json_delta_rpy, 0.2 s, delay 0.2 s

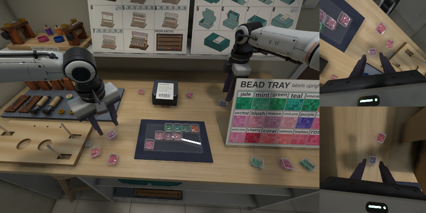R 624 -305 69, -1 -9 -100, -100 9 0, 51. L 441 195 68, 7 6 -100, -69 72 0, 51. Base. Camera 150 1 482, 69 1 -72, 1 -100 0

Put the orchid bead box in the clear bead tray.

{"left": {"position": {"x": 1.0, "y": 0.0, "z": -13.7}, "rotation": {"roll": 0.0, "pitch": 0.0, "yaw": -0.5}}}
